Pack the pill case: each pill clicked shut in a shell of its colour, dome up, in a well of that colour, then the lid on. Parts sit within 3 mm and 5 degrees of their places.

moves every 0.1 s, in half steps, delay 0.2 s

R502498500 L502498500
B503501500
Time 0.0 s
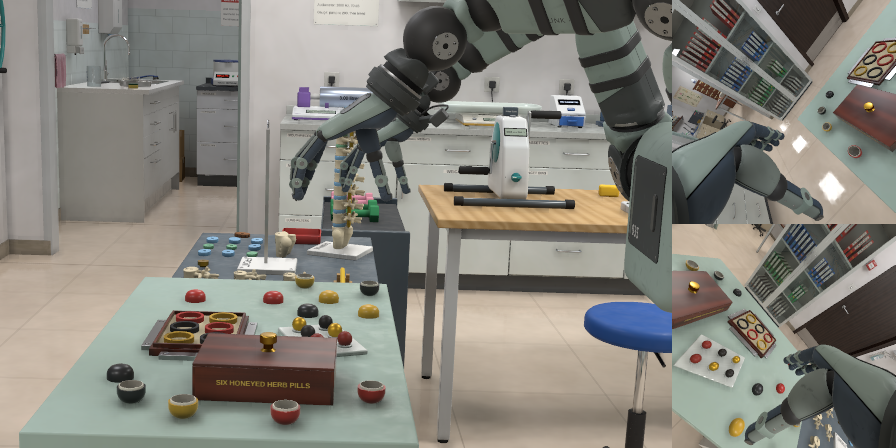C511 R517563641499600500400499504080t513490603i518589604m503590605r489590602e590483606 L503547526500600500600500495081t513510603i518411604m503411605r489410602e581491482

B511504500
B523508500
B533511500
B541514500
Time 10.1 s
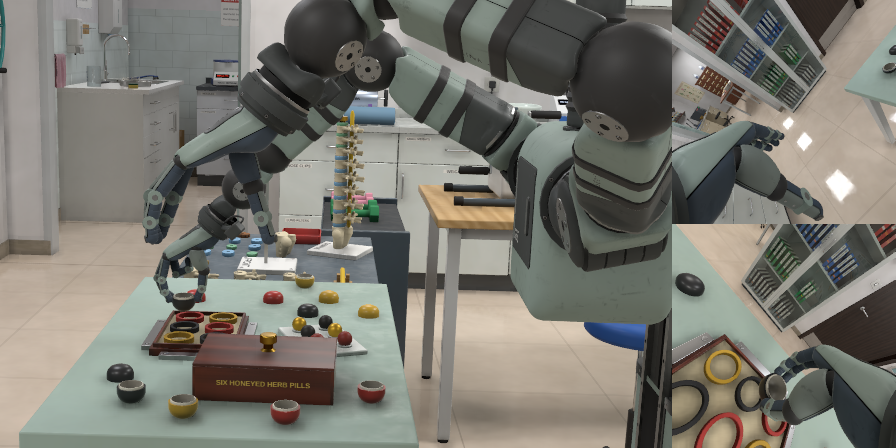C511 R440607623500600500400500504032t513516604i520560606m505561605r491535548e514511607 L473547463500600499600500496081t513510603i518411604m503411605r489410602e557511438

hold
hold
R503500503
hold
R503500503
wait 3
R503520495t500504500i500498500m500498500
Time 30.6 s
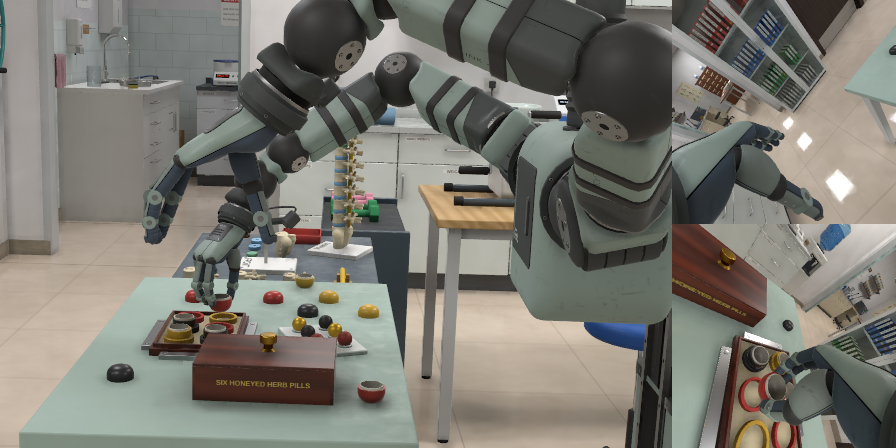C511 R455607623500600501436500423031t513515605i520560606m505559605r491536547e528520652 L473547463500600499600500496081t513510603i518411604m503411605r489410602e557511438

hold
R502498500498500500500
R502502500t500509499i500495499m500496499
R502522500t500503500i500498500m500499500
R500540500t500499500i500501500m500501500
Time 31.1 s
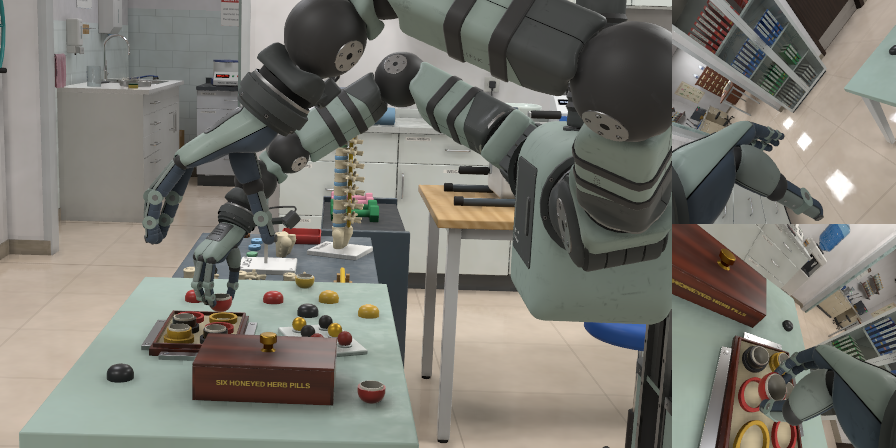C511 R455607623500600500436500423031t513515605i520560606m505559605r491536547e528520653 L473547463500600499600500496081t513510603i518411604m503411605r489410602e557511438

R500538500
R502524500t500499500i500501500m500501500
R504514501i500501500m500501500
R504506501t500497500i500503500m500503500
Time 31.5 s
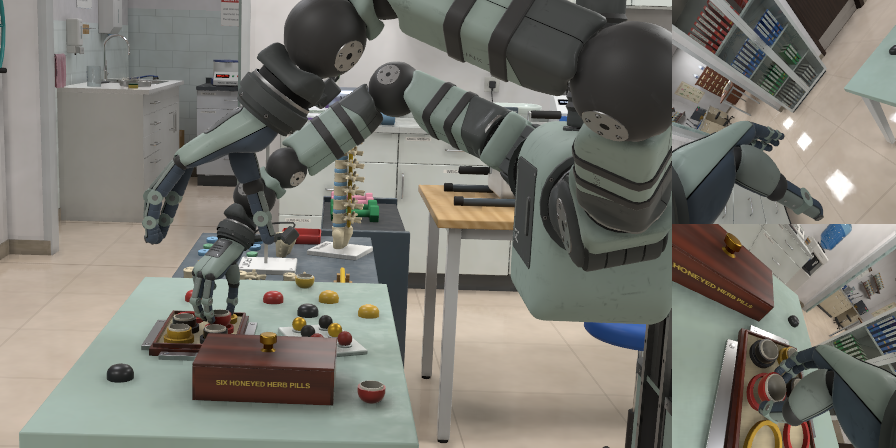C511 R454614623500600500436500423035t513513605i520561606m505560605r491536547e526525652 L473547463500600499600500496081t513510603i518411604m503411605r489410602e557511438

R502502500t500494500i500508500m500508500r500499502
R502496500t500492500i500510500m500510500r500498505
R502480500t500494500m500509500r500498506
R505462497500498500500t500498500r500499505
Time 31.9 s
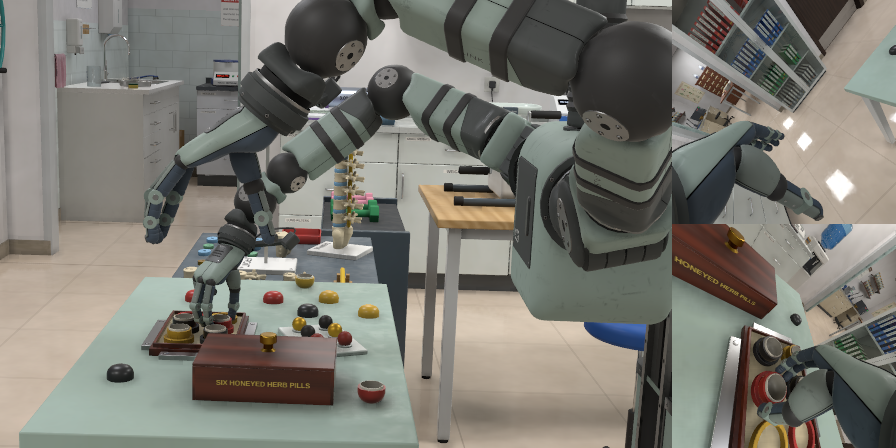C511 R454615623500600500436500423046t512508605i520568606m505567605r491535549e526525652 L473547463500600499600500496081t513510603i518411604m503411605r489410602e557511438

R521452480500494500500m500502500r500500504
R541452460500490500500
R555462441500482500500r500500502
R566478432500476500500
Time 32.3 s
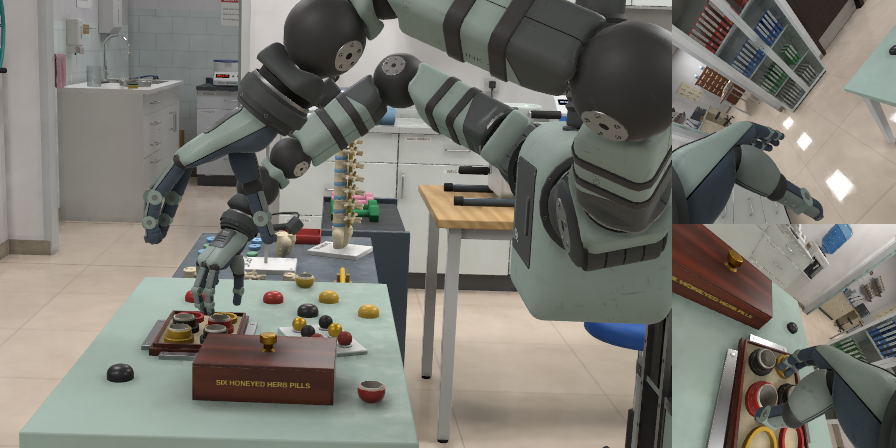C511 R459606619500600500439500421053t512506605i520572606m505572605r491534554e530518652 L473547463500600499600500496081t513510603i518411604m503411605r489410602e557511438

R571490429500474500500
R569496428500476500500e506482493
R569498428500474500500
R571498429498474500500
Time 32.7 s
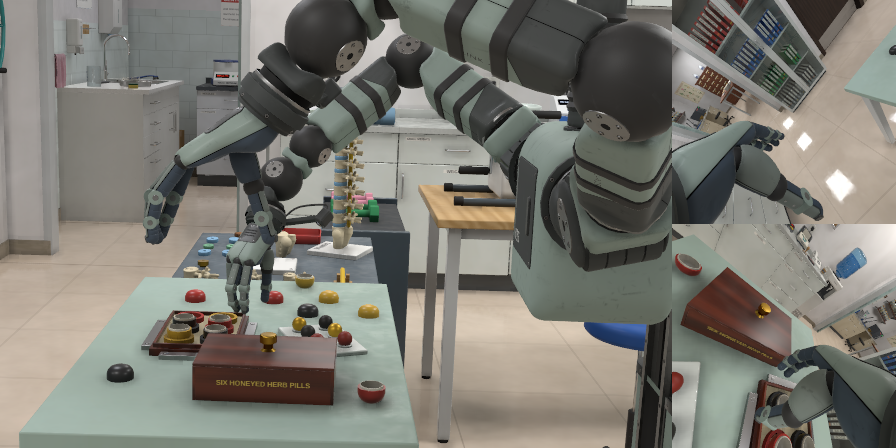C511 R473603603500600500455500411053t512506605i520572606m505572605r491534555e533511651 L473547463500600499600500496081t513510603i518411604m503411605r489410602e557511438

R571498427498474500500
R569498428500474500500
R569498428500474500500
R571498429500476500500
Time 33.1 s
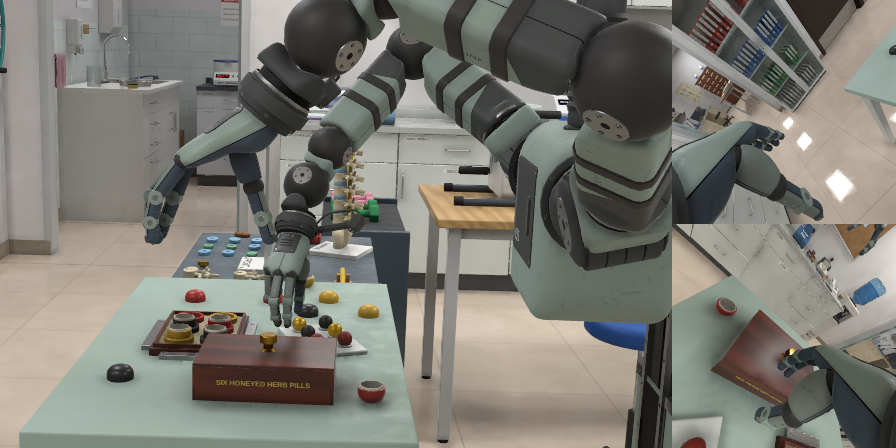C511 R488603587500600500474500404053t512506605i520572606m505572605r491534555e532507646 L473547463500600499600500496081t513510603i518411604m503411605r489410602e557511438

R571498429500476500500
R569500428498474500500
R568504430498474500500
R563510435500476500500
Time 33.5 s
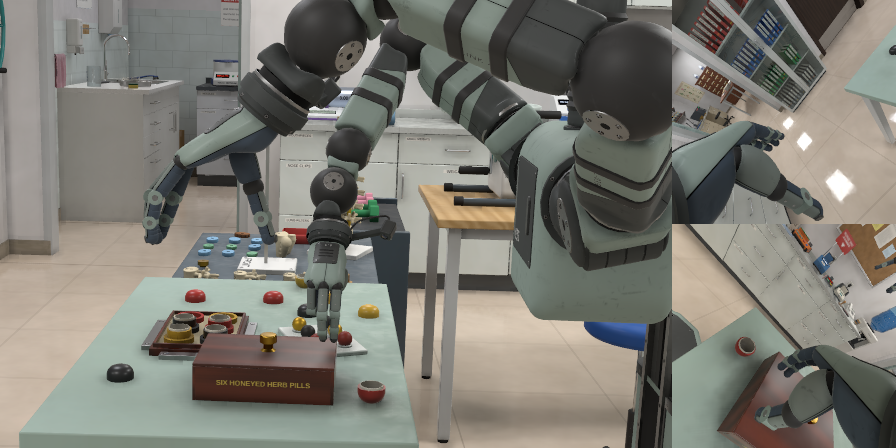C511 R504603571500600500493500400053t512506605i520572606m505572605r491534555e528504638 L473547463500600499600500496081t513510603i518411604m503411605r489410602e557511438

R546518454500480500500
R529522472498486500500
R515516489498492500500
R504506499
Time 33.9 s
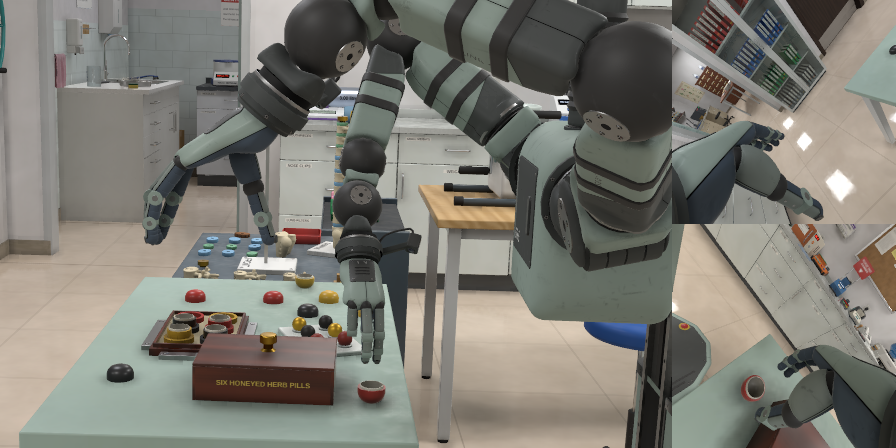C511 R514607559500600500508500400053t512506605i520572606m505572605r491534555e522506628 L473547463500600500600500496081t513510603i518411604m503411605r489410602e557511438

R501500502500500500500
hold
hold
hold
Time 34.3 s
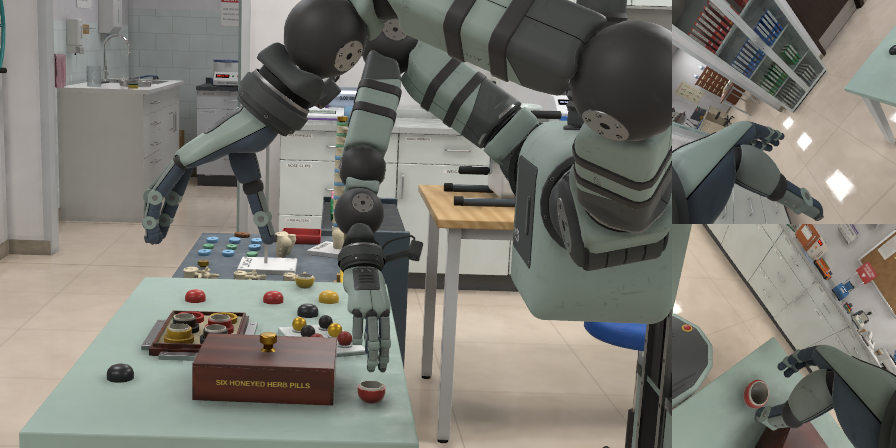C511 R514608559500600500509500400053t512506605i520572606m505572605r491534555e521506628 L473547463500600499600500496081t513510603i518411604m503411605r489410602e557511438

R500524500t500501500i500501500m500498500
R500546498t500504500i500498500m500495500
R500546500m500495500
R501534502t500504500m500495500
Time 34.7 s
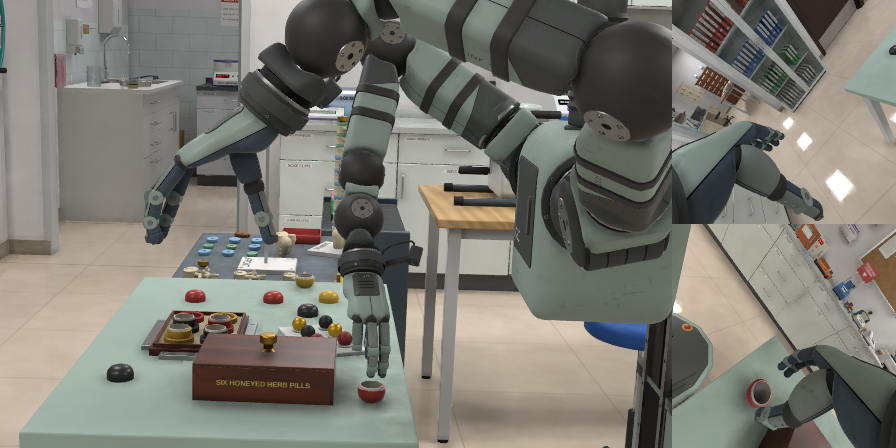C511 R514613558500600500509500400051t512507605i520572606m505570605r491534555e518510626 L473547463500600499600500496081t513510603i518411604m503411605r489410602e557511438

R503522503t500504500i500497500m500495500
R504510501t500504500m500495500
R502502500t500504500i500497500m500495500
R502496500t500504500i500495500m500495500
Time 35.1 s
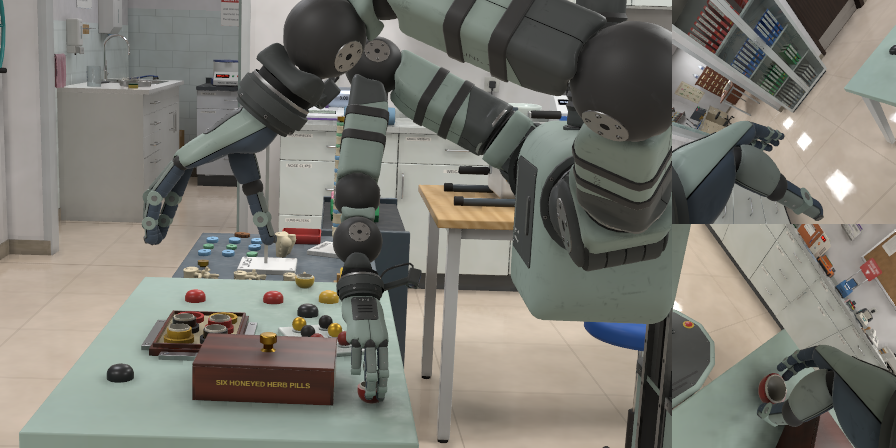C511 R514619559500600500509500400041t513512605i520569606m505564605r491534555e515514625 L473547463500600499600500496081t513510603i518411604m503411605r489410602e557511438

R501478502t500504500m500495500e510488511
R497456505500502500500t500500499i500494500m500499500e523472516
R482436524500514500500i500493499e543454535
R462428544500528500500i500492499e557452553
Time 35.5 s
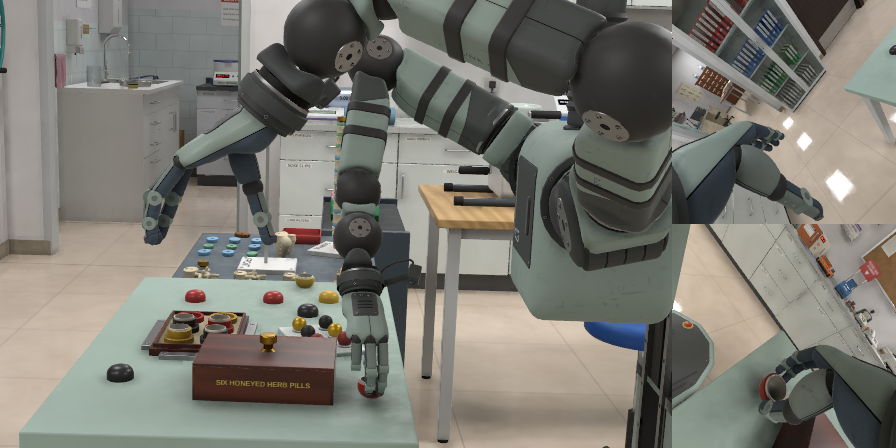C511 R514614559500600500508500400035t513514605i520564606m505561606r491534555e518511627 L473547463500600499600500496081t513510603i518411604m503411605r489410602e557511438

R446442563500534500500i500493499
R435460573500534500500t500504500i500499500m500497499
R430476578500534500500t501510500i499499500m500495499r500500499
R427486581500534500500t501514498i499497499m500494498r500500497
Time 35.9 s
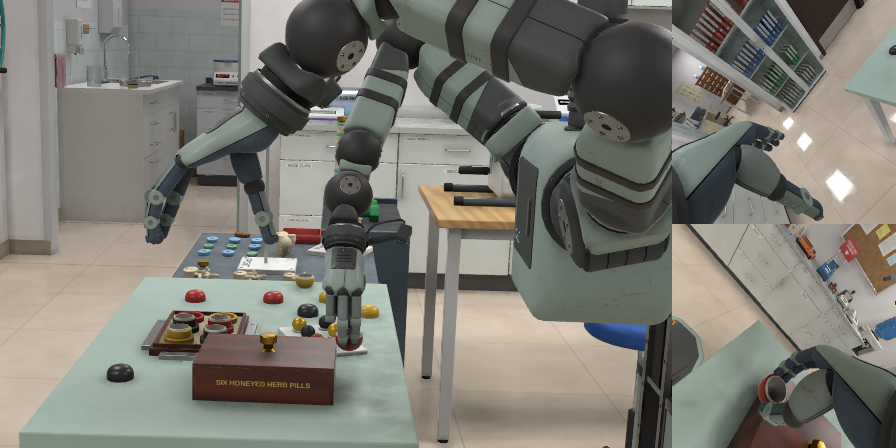C511 R502601571500600500485500401034t512512604i520558605m505560605r491534555e530504639 L473547463499600499600500496081t513510603i518411604m503411605r489410602e557511438

R427492581500534500500i499495498
R427496579502534500500t501508499i499496499m500496499
R427498581502534500500t501507499r500500498
R427500581500534500500r500500498
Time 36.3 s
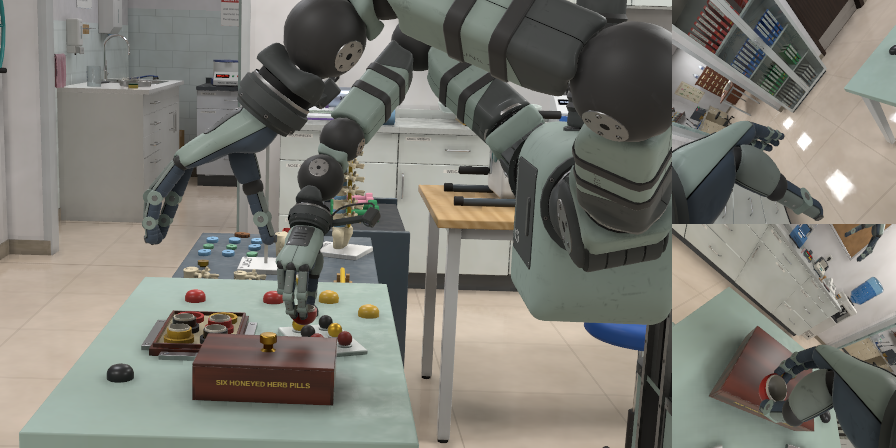C511 R486599589500600500460500408032t513515604i520559605m505559605r491534553e535505648 L473547463500600499600500496081t513510603i518411604m503411605r489410602e557511438

R429500579500534500500t500507499i500496499r500500498
R427500581502534500500
R427500581501534502500r500500498
R427500581501534502500
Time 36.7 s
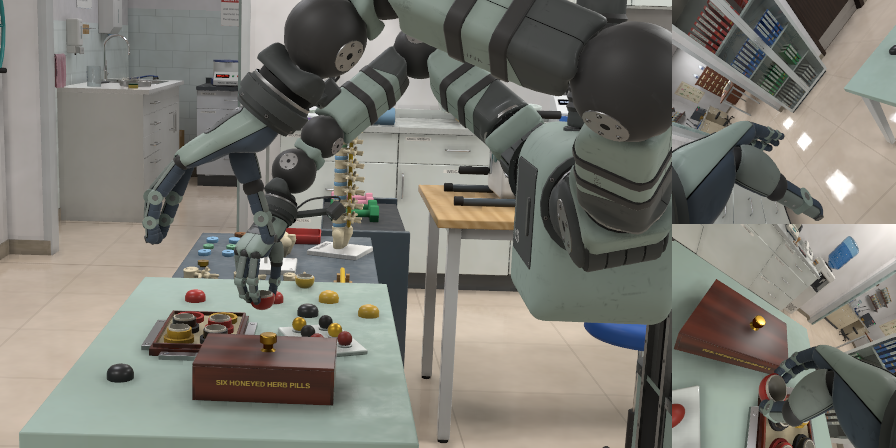C511 R469599607501600500438500422032t513514604i520559605m505559605r492534551e535509651 L473547463500600499600500496081t513510603i518411604m503411605r489410602e557511438

R427500581500534500500
R427502579500534500500r500501499
R428510577502534500500
R433518572502532500500t500510499r500501499
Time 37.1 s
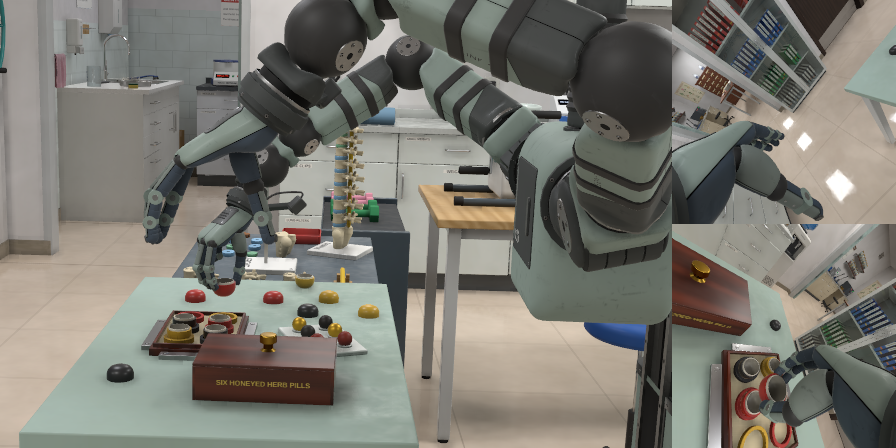C511 R452599625501600500419500441032t513514604i520559605m505559605r491534549e531514651 L473547463500600499600500496081t513510603i518411604m503411605r489410602e557511438

R454528553501532502500t500511498i499495499m500495498r500501499
R476534529501532502500m500494498e484532500
R491522512500520502500t501511498r500501499
hold
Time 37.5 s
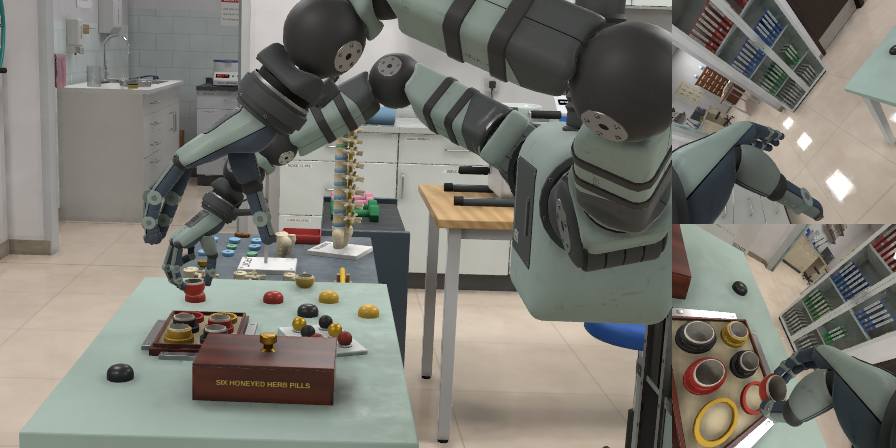C511 R441606637500600500407500463032t512515604i520559605m505559605r491535548e525522650 L473547463500600499600500496081t513510603i518411604m503411605r489410602e557511438

R502500500
R502500499502500500500
hold
hold
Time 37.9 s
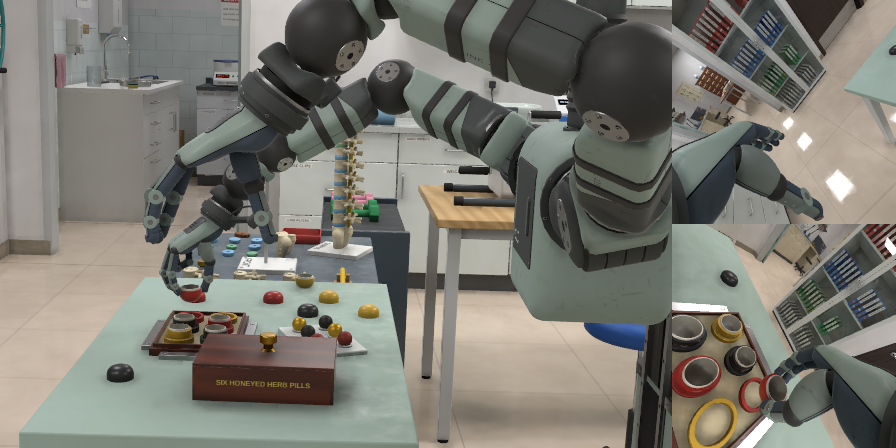C511 R441607637500600500406500465032t513515604i520559605m505559605r491536547e525523651 L473547463500600499600500496081t513510603i518411604m503411605r489410602e557511438

hold
hold
hold
R502498499
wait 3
R502520499t500506499i500497499m500497499
R502540499t500501500i500499500m500499500
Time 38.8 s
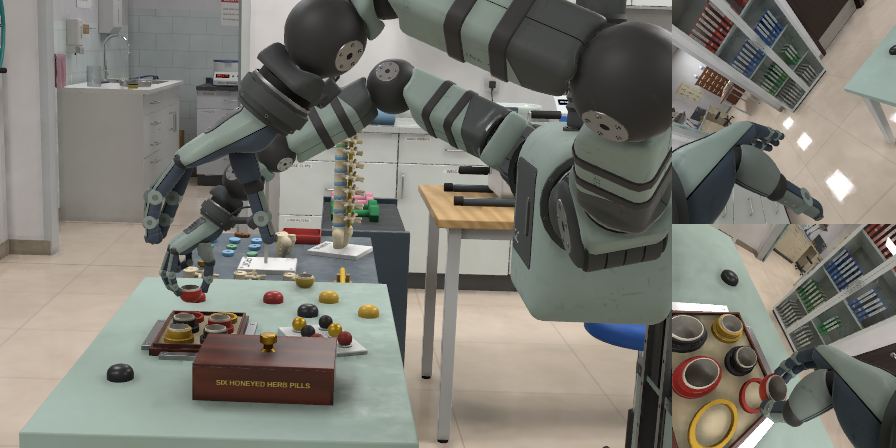C511 R441607637500600500406500465032t513515604i520559605m505559605r491536547e525523650 L473547463500600499600500496081t513510603i518411604m503411605r489410602e557511438

R502538500t500499500i500501500m500501500
R502524500
R502512500t500499500i500502500m500501500
R502506500m500502500
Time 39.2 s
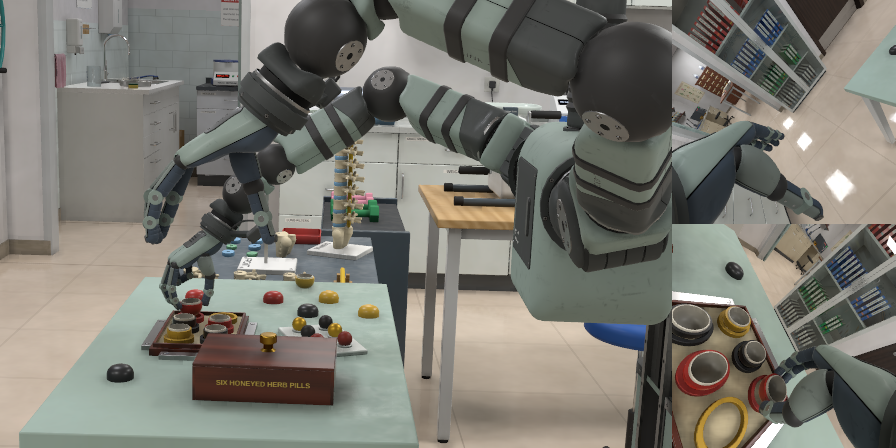C511 R440614637500600500406500465034t512513604i520560605m505560605r491536547e523527650 L473547463500600499600500496081t513510603i518411604m503411605r489410602e557511438

Rt500495500i500505500m500506500
R502496500t500493500i500510500m500510500r500499504
R504476501i500510500m500509500
R507458506t500497500m500506500r500499504
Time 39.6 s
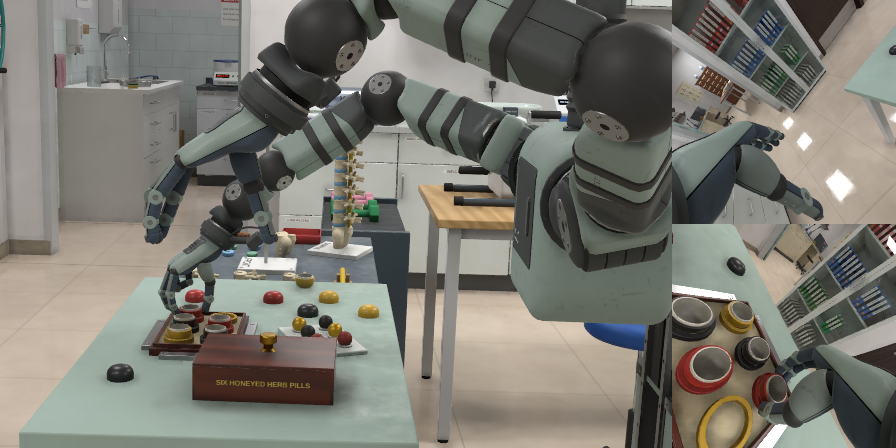C511 R441615637500600500406500465040t512511604i520563605m505564605r491536547e523528650 L473547463500600499600500496081t513510603i518411604m503411605r489410602e557511438

R522450530r500499504
R540454557r500499504
R553468577498500500500
R559484588r500500502
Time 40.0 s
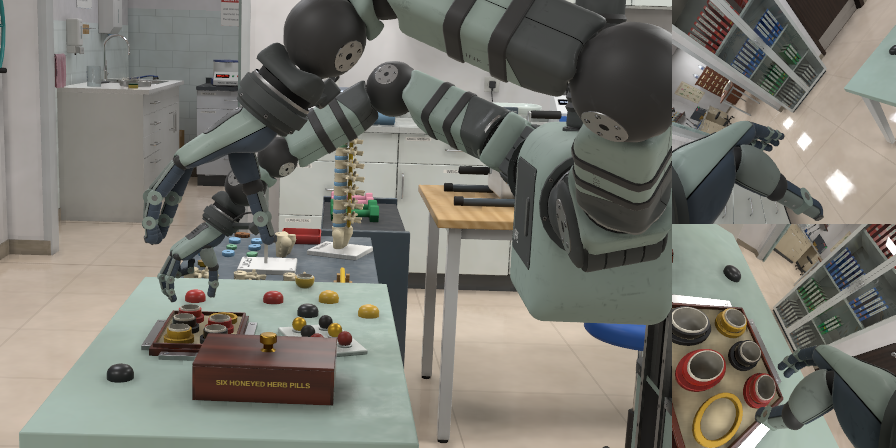C511 R443606641500600501406500466053t512506604i520572605m505572605r492534553e529521654 L473547463500600499600500496081t513510603i518411604m503411605r489410602e557511438

R560494591r500500501
R558498590
R560498591e552512539
R561498589
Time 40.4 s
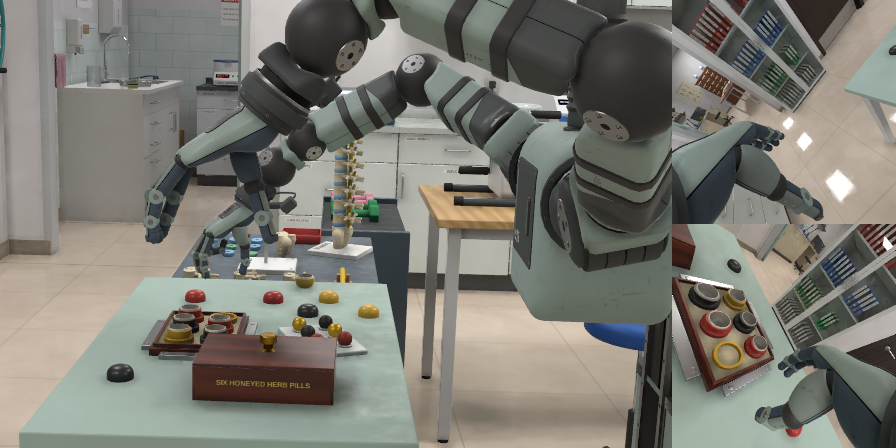C511 R456603661500600500406500465053t512506604i520572605m505572605r492534555e542520664 L473547463500600499600500496081t513510603i518411604m503411605r489410602e557511438

R561500589
R560500591
R558498590500500500500
R559498588
